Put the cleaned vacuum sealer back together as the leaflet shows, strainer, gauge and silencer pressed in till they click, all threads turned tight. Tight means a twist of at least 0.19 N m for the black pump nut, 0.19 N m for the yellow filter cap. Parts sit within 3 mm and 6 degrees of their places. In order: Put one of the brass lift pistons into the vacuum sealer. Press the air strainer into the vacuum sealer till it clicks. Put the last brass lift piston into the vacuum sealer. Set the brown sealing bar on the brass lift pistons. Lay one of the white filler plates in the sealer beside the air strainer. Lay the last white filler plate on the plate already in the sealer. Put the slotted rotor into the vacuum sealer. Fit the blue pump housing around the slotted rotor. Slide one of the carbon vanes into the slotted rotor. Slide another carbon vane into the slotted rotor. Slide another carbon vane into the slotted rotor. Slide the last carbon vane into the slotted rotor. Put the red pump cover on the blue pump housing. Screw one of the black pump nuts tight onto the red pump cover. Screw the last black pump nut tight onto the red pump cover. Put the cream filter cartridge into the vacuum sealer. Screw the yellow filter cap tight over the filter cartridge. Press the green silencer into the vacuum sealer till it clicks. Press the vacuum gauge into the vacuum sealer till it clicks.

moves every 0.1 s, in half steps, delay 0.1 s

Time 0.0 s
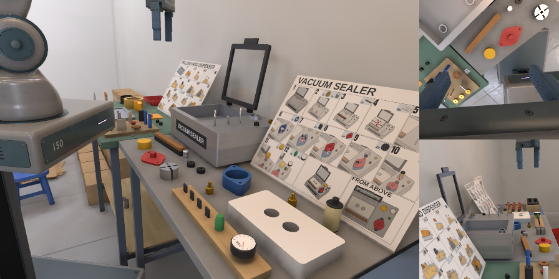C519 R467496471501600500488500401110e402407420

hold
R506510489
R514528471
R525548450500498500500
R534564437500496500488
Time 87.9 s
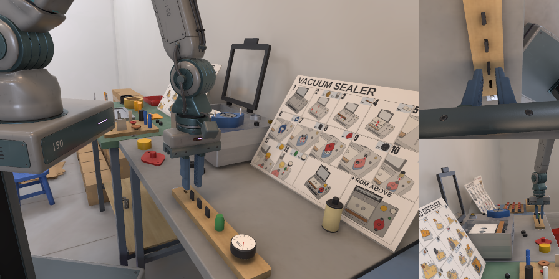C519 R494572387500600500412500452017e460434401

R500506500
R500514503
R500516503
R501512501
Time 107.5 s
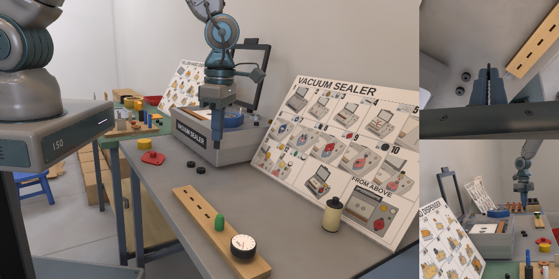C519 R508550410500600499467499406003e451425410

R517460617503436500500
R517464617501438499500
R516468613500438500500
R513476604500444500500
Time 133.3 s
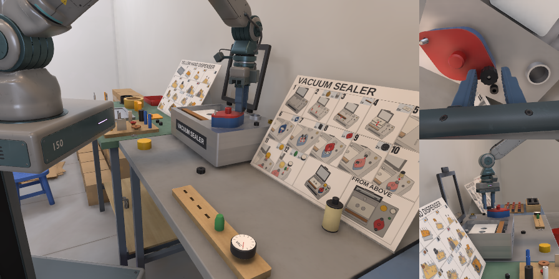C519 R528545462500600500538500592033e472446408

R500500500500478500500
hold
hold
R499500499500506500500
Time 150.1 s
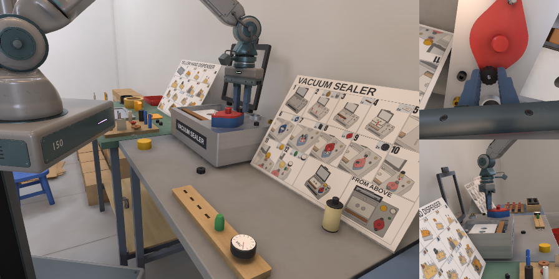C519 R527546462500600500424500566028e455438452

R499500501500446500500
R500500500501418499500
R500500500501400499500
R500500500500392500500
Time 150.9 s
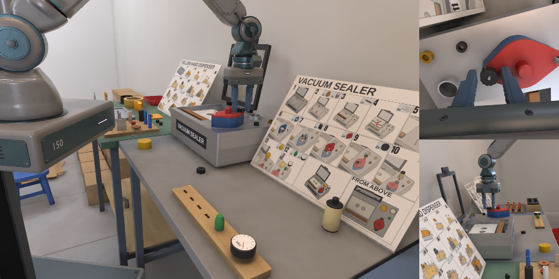C519 R527546462501600500410501457033e459436441

R500500500500390500500
R499500499500390500500
R500500500500390500500
R499500501500390500500
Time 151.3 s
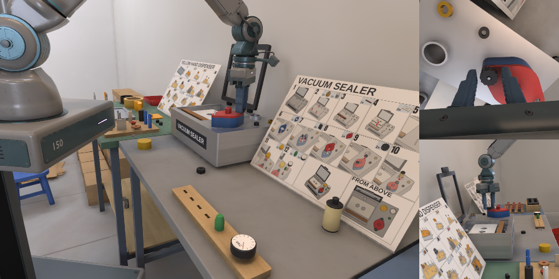C519 R528546462500600500469500405033e461436435

R500500500501390501500
R499500499501390501500
R500500497500390500500e515510460
R500500500500390500500
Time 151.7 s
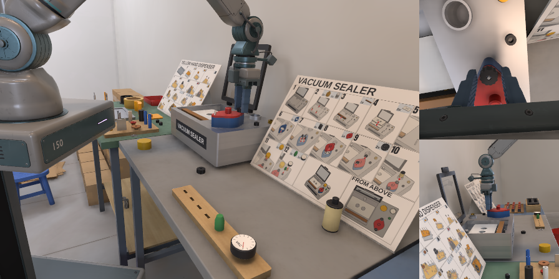C519 R528546462499600500547501412033e464438428

R500500500500390500500
R500500500500390500500
R499500499500390500500
R500500500501390501500
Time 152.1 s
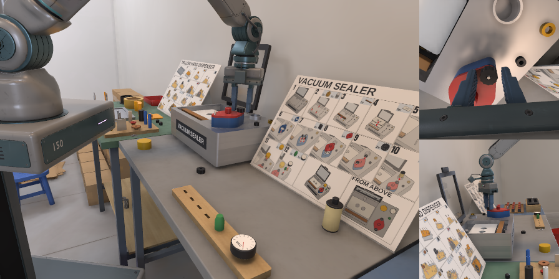C519 R528546462500600499596500473033e467440420

R500500500501392501500
R500500500500400500500
R500500500501410499500
R500500500501434499500
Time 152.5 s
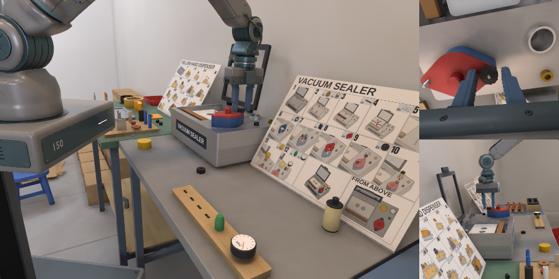C519 R528546462500600499588501548033e470443414

R499500499500458500467
R499500499500478500500
hold
hold
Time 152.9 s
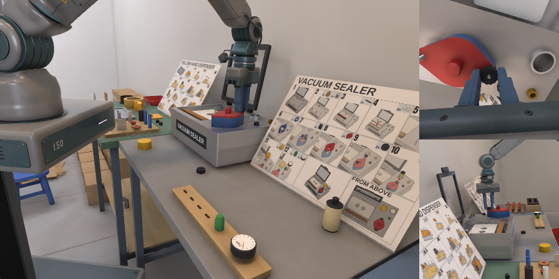C519 R528546462501600499565500576022e471444411

R499500499499506501500
R499500499499530501500
R497500500499558501500
R497500500499586501500
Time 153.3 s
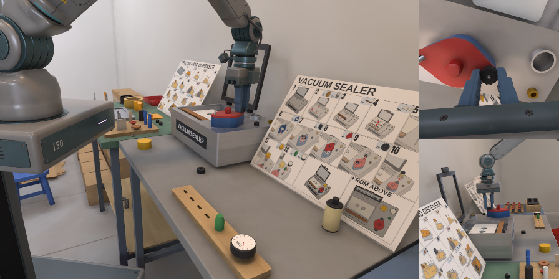C519 R528546462501600499571500571022e471444411

R497500500499606501500
R500500500499614501500
R500500500499614501500
R500500500500616500500
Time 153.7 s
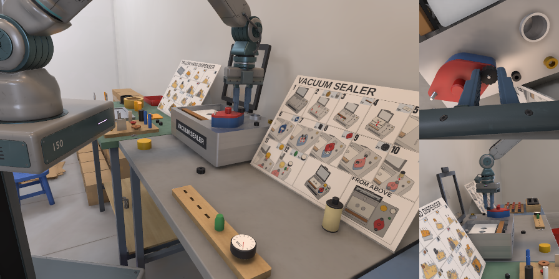C519 R528546462500600500600500507022e468441418

R500500500500616500500
R500500500500616500500e490492528
R500500500500616500500
R500500500500614500500
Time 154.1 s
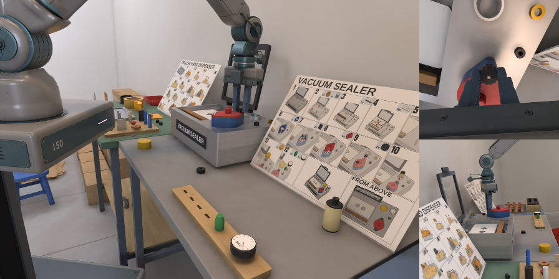C519 R527546462500600500571500430022e465438424

R501500499500614500500
R501500499500616500500
R501500499500616500500
R501500499500616500500
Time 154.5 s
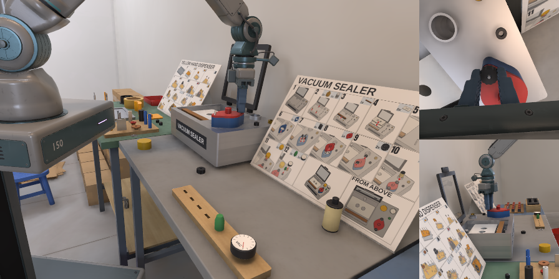C519 R527546462500600500496500400022e462437432

R501500499500616500500
R501500499500616500500
R501500499500612500500
R501500499500606500500
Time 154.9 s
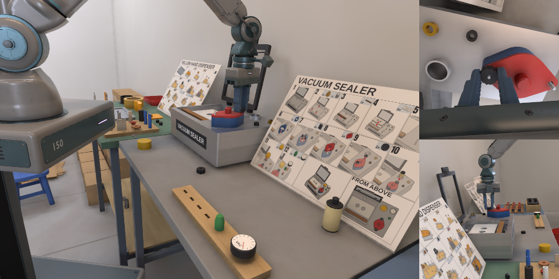C519 R527546463501600501422501437022e459436439

R500500497499594501500
R500500497499570501500
R500500497500544500500
R500500497500522500500
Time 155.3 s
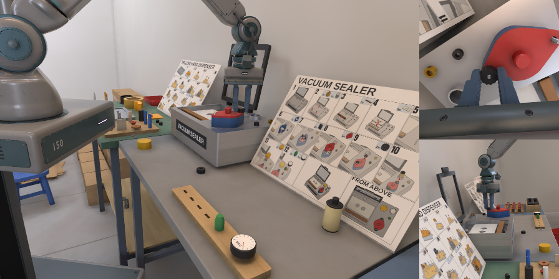C519 R527546463501600500400501499022e457437445

hold
hold
R500500500500500500500
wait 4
R500500497500502500500
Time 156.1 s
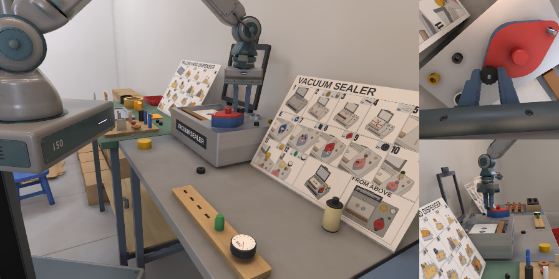C519 R527546463501600501400501508022e457437446

R500498497499504501500
hold
hold
R500498497500502500511
hold
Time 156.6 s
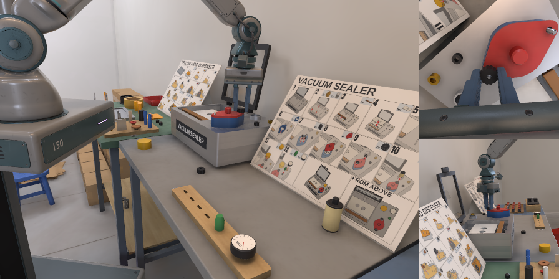C519 R527546463501600500400501509025e457437446

hold
hold
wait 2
R499488499
R499474496499498501500
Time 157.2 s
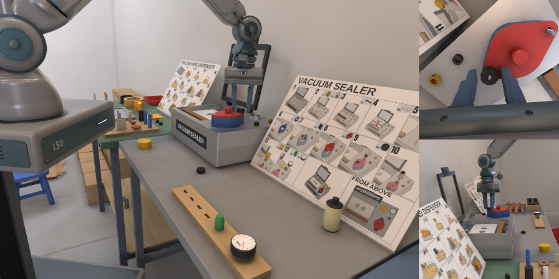C519 R528546462501600500400501510033e457437446

R491464487497484500500
R481462476496466498500
R472470469494452500500
R469480463494446500500
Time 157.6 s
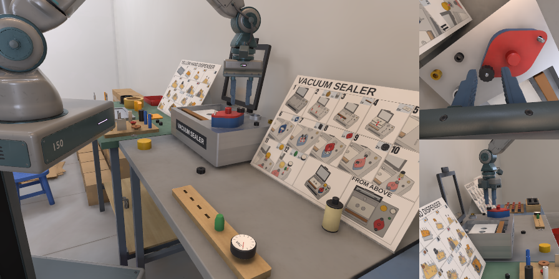C519 R526539460501600499400501498033e453433444

R468490462493442498500
R468494462493442498503
R466498463493442498500
R469502463494442497500
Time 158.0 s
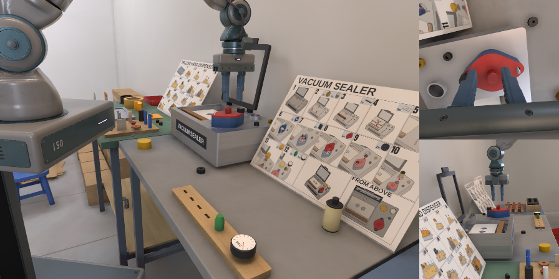C519 R519537452504600494410501457036e448426438

R471506462493442495500
R471510462495442494500
R469516466496442496500
R469522463496442496500
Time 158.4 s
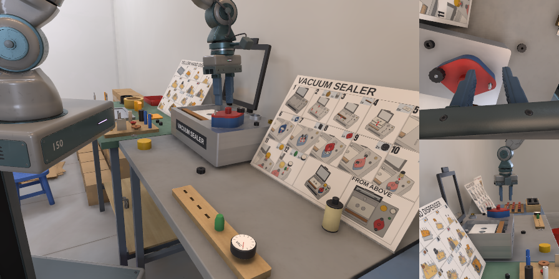C519 R512538444510599493436501424036e443421432

R469528463497442494500
R469536466497442494500
R469546466499442493500
R469560466499442493500
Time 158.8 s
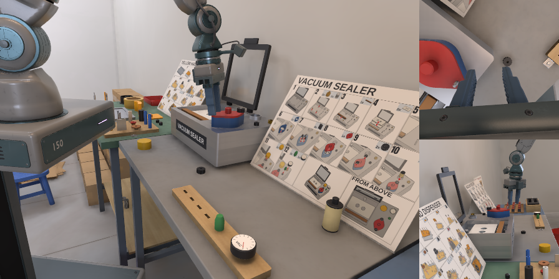C519 R506544437516599496473500404036e441419426

R470580467499446493500
R474596472500452494500
R480598481502464496500
R488588487500478497500
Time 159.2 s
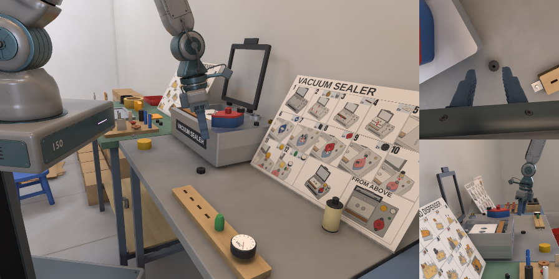C519 R500560430522598503513500401036e450424420

R495570494499490499500
R499552499
R499528499500500500500
hold
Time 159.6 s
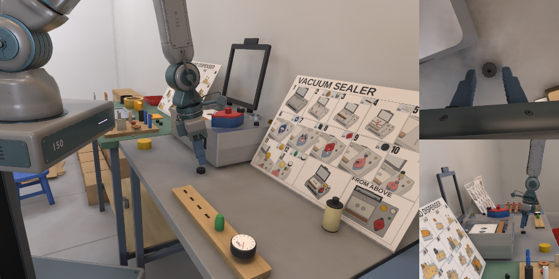C519 R498576429522597505523500403036e461434422

hold
hold
R500510500
R500518500
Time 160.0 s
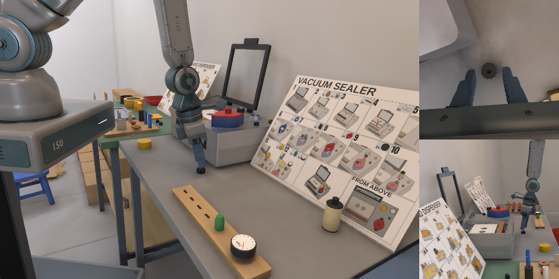C519 R498577429522597506523500403036e462435423

R500522500
R500518500
R500514500
R500512500
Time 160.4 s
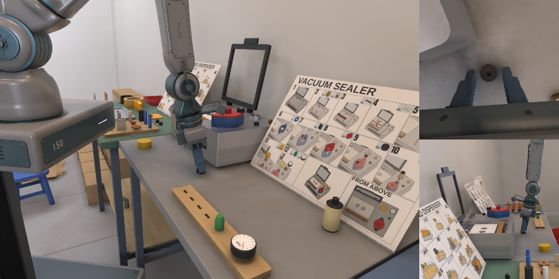C519 R498581429522597505523500403036e465438424

hold
R500502500
hold
R500500500500500500464
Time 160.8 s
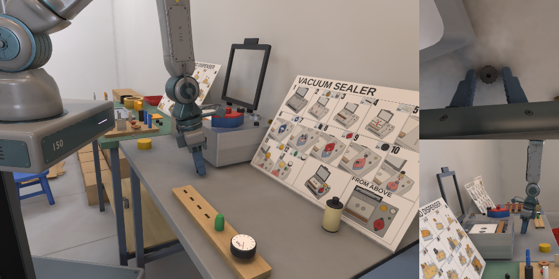C519 R498582429522597506523500403036e466439425

hold
hold
hold
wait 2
R500488500
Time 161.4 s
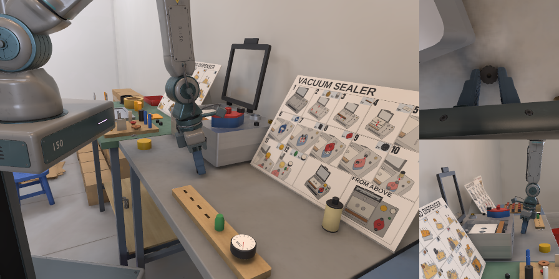C519 R498582429522597506523500403024e466439425

R500472500
R501442501
R503416506
R506392516500498500500
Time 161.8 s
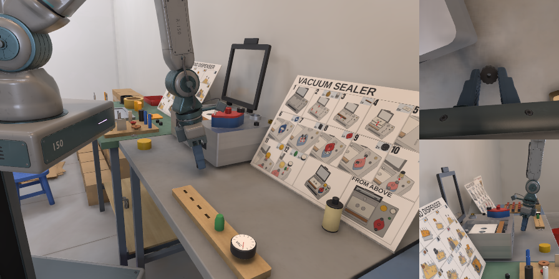C519 R498576429522597505523500403024e462434423

R509382527
R518382543500496500500
R523392558500496500500
R529414568500494500500
